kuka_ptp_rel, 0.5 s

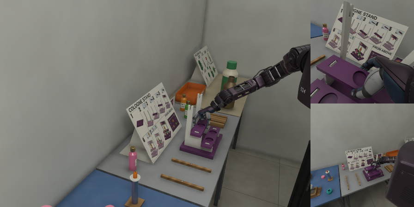R joints -14 55 -12 100 29 -34 66, 415 -348 112, 18 33 -93, 88 -48 -1, 52, tips 13 8 105, 20 72 105, 6 72 105, -9 36 47, -19 35 43. Torso joints 818. Base. Camera 807 890 816, -10 -90 -42, -100 9 4

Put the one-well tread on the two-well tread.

PTP_REL {A1 -0.28, A2 0.04, A3 0.28, A4 0.29, A5 -0.10, A6 0.05, A7 0.13}
GRIP(61.0)
SET_thumb({thumb_x -0.8, thumb_y -17.1, thumb_z 1.2})
SET_index({index_x 0.4, index_y 11.4, index_z 0.0})
SET_middle({middle_x 0.4, middle_y 11.3, middle_z 0.8})
